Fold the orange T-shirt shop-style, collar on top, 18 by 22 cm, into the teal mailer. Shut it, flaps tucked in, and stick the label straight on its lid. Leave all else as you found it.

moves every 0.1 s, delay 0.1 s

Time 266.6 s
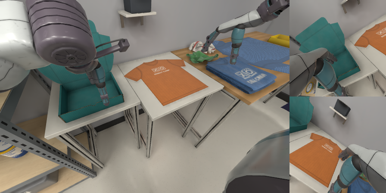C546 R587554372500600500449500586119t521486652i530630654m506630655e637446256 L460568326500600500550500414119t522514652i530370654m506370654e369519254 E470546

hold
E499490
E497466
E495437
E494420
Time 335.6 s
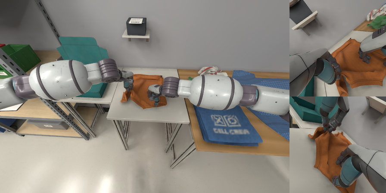C548 R517640367500600502462498593045t521525653i530591654m506591654e634567300 L478620376502600505475505403000t522448652i531431655m506435652e365561297 E500548

Rt501512498i500493499m500497499
R500504500t502519496i500489498m500494499
Rt502519496i500488498m500494499
Rt501511498m500495500
Rt500502501i500498500
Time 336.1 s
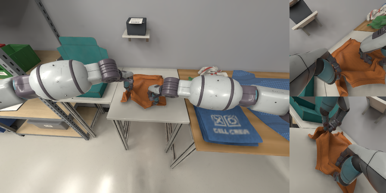C548 R517641367500600502462498593020t523542650i530581653m506585653e634567299 L478620376502600505474505403000t522448652i531431655m506435652e365561297 E500548

Rt499496502i500501501
Rt499495502i500502501m500499501
Rt499495502i500502501
Rt499493502i500504501m500501501
Rt499490502i500506501m500503501
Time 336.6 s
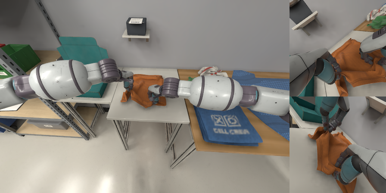C548 R517641367499600502462498593018t522542651i530579653m506582654e634567299 L478620376502600505474505403000t522448652i531431655m506435652e365561297 E500548

Rt499489501
Rt500489501i500505501m500503500
Rt500490501
Rt501497501i500502500m499500500
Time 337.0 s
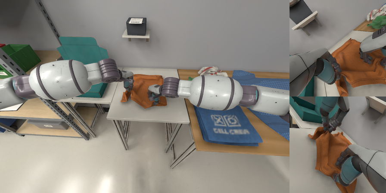C548 R517641367499600502462498593030t521534652i530584654m506585654e634567299 L478620376502600505475505403000t522448652i531431655m506435652e365561297 E500548

Rt501504500i500498500m500498500
Rt501511499i500494499m500496500
Rt502516497i500490498m500495499
Rt502520495i500488497m500493498
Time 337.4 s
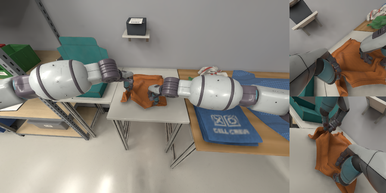C548 R517641367500600502462498593024t521538652i530582654m506583654e634567300 L478620376502600505475505403000t522448652i531431655m506435652e365561297 E500548

Rt501514496
Rt500505499i500496500
Rt499497502i500501501m500499501
Rt500496502
Rt500496502
Rt500499500i500499500m500499500
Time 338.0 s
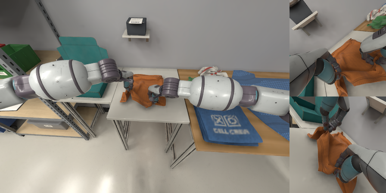C548 R517641367499600502462498593006t522549651i530574653m506577653e634567299 L478620376502600505474505403000t522448652i531431655m506435652e365561297 E500548

Rt500499500
Rt500504499i500497500m500497500
Rt501510497i500493498m500496499
Rt502516494i499489496m500494498
Rt502516494i499489496m500494498
Rt502517493i499488496
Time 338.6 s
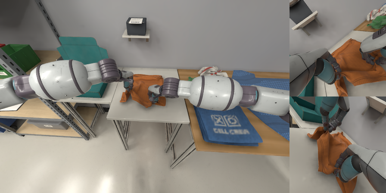C548 R517641367499600502462498593000t523551650i530572652m506573652e634567299 L478620376502600505475505403000t522448652i531431655m506435652e365561297 E500548

Rm500496499
Rt502517493i500487496
Rt502518493m501496499
Ri500486495
Rt502519493m500496499
Rt502519492m500495498
Ri500485495
Rt502520492
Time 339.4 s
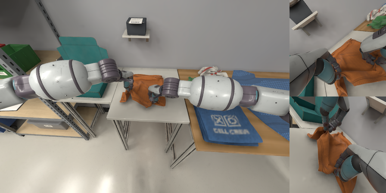C548 R517641367499600502462498593000t523552651i530572653m506569652e634567299 L478620376502600505474505403000t522448652i531431655m506435652e365561297 E500548

hold
Ri499485494m500495498
Ri499484494
hold
Rt502521491
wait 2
Ri498484494
hold
R500501500
R500499500t502521491 L500499501
R501495500 L500497501
R500489500 L499495501499501500500
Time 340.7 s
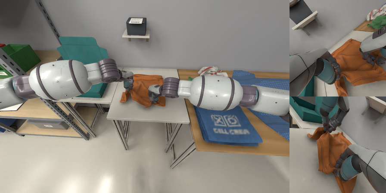C548 R517640367499600502462498593000t522552651i529571654m506567652e634567299 L478620376502600505474505403000t522448652i531431655m506435652e365561297 E500548

R501484500 L499493500499502501500
R502481501e503487502 L499491501499502501500
R504479502500499499500 L499490501499502500500
R505475503499499499500 L499489502498503500500
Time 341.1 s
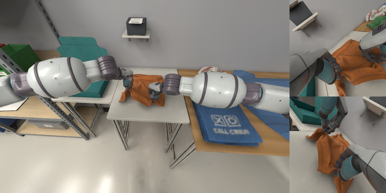C548 R518635367499600502462498593000t522552651i529571654m506567652e635564299 L477617376501600504473504404000t522448652i531431655m506435652e365559297 E500548

R507470505499499500500 L499487502498503500500e498489501
R508467505499499500500 L499486501498503500500e500489502
R510466505499498500500 L499486501499503501500e499490501
R510464506 L499484502499503501500e499491501
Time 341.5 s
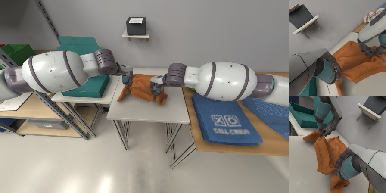C549 R520623368500600501461499592000t522552651i529571654m506567652e638557299 L477612377501600501469502405000t522448652i531431655m506435652e365555297 E500548

R510464506499499500500 L499484502499503500500e499490501
R508465505 L499484502499503500500
R508466504 L499483502499503500500
R507466503 L501479502500503500500
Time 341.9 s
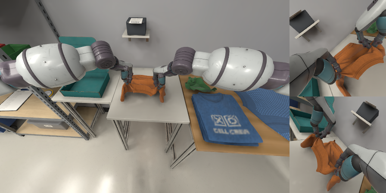C548 R524608371500600500459500591000t522552651i529571654m506567652e640549298 L477606378500600500464500407000t522448652i531431655m506435652e364552298 E500548

R506465502e503481499 L502476502500504500500
R505464501e501480500 L503471503500504500500
R505463502e502481499 L503468504500504500500
R505463502e500483500 L505465504500504500500
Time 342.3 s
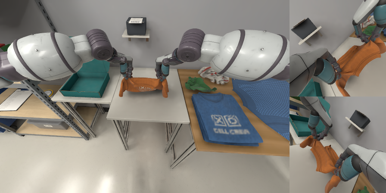C548 R527594372500600500459500591000t522552651i529571654m506567652e642542297 L477596379500600500460500409000t522448652i531431655m506435652e364548299 E500548

R506463502e501483499 L506462503499504500500
R505462502500501499500e499483501 L507459504499504500500
R505463502e499483501 L507459504500504500500
R504465501500501500500e499483500 L507460504500504500500
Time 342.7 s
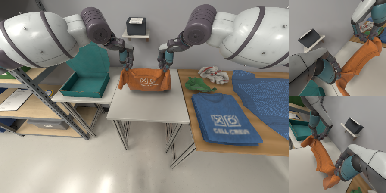C549 R529578373500600500460500592000t522552651i529571654m506567652e643535296 L479580380500600500454500411000t522448652i531431655m506435652e367541301 E500548

R505464501 L506459505500504500500
R505466500500501500500 L507461505500505500500
R505469500 L507465504500505500500
R504470501500501500500 L507467504500504500500e509483507
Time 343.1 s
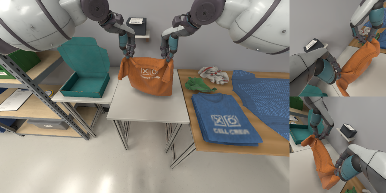C548 R531564373500600500461500592000t522552651i529571654m506567652e643529296 L482564382500600500449500414000t522448652i531431655m506435652e370534305 E500548

R504471501 L507469505500504500500
R504473499499502500500 L506471505500505500500
R505472499e499485499 L506473505500506500500
R505473498500502499500e500485498 L507473505500507500500
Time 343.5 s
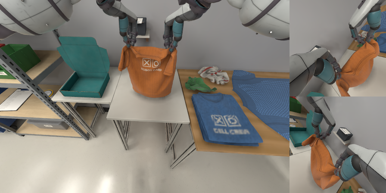C548 R533552373500600500462500593000t522552651i529571654m506567652e642524296 L485551384500600500443500418000t522448652i531431655m506435652e374528307 E500548

R505473498500502499500e500486499 L508473506500507500500
R504474497500503500500e499489500 L508473506500506500500
R504477497500503500500e499489498 L507478505500506500500e507493504
R504480497500502500500 L506480505500506500500e510491506
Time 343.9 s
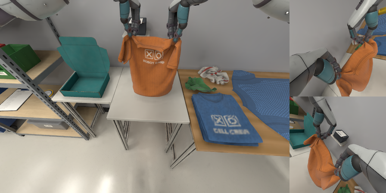C548 R535541372500600500466500594000t522552651i529571654m506567652e642519296 L488540386500600500435500424000t522448652i531431655m506436652e378524311 E500548

R503485498500502500500 L504485504500505500500
R502488499 L504488503500503500500
R502493499 L502494501500502500500
L501497501
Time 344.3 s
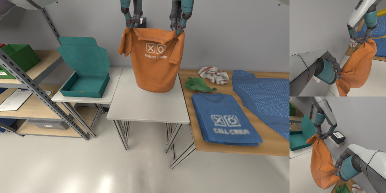C548 R536534371500600500468500595000t522552651i529571654m506567652e642516295 L490533388500600500430500428000t522448652i531431655m506436652e382521312 E500548

R500499500
hold
hold
hold
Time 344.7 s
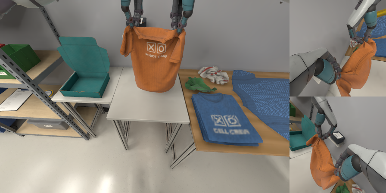C548 R536533371500600500468500595000t522552651i529571654m506567652e642515295 L490532388500600500430500429000t522448652i531431655m506436652e382520313 E500548

hold
hold
hold
hold
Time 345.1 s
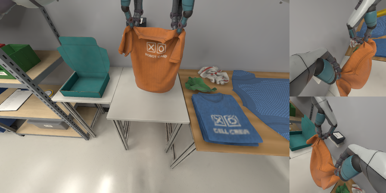C548 R536533371500600500468500595000t522552651i529571654m506567652e642515295 L490532388500600500430500429000t522448652i531431655m506436652e382520313 E500548

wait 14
R501499499 L502499501501501500500
R503498498499501500500 L505498502501503500500
R506497498 L510497505502507500500
R509495497499502500500 L514495507504509501500
